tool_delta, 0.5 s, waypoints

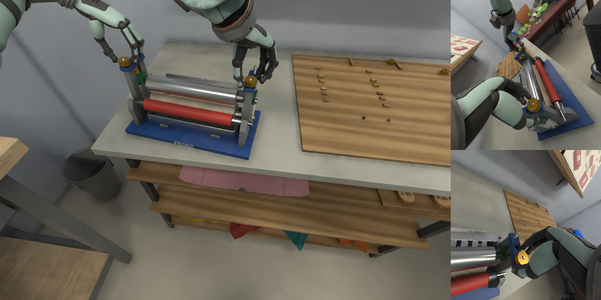R 50 228 359, -2 100 0, 87 2 50, 32, tips 12 17 105, 18 61 105, 3 61 105. L -220 227 440, 3 100 -3, -100 3 0, 31, tips 13 -17 104, 19 -61 105, 4 -60 105. Base. Head 0 34. Camera 402, 0 78 62, 100 0 0

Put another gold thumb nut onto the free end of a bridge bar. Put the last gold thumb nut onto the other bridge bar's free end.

R500500493500500495499t500500500m500501500 L501500492500500495501t500500500i499500500m500499500 B500500500
